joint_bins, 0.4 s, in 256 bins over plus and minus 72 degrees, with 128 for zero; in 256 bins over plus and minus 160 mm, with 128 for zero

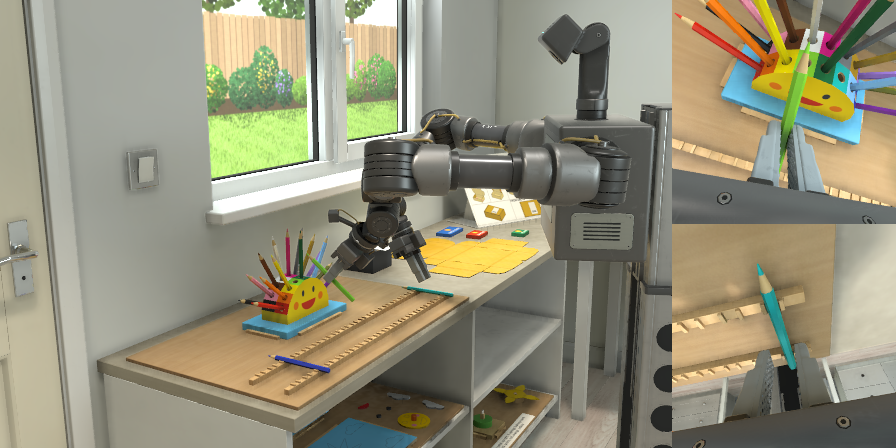R joints 98 36 -125 97 -63 32 -9, 426 -272 66, -46 19 -87, -38 -92 0, 22. L joints 95 17 -107 105 -52 -36 -25, 616 43 149, 62 -26 -74, -28 -95 10, 9. Torso joints 671. Base. Camera 284 1664 614, 19 -96 -20, -98 -19 -2

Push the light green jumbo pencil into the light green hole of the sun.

128 128 128 128 128 128 128 50 124 136 123 128 170 107 99 0 128 128 128 128
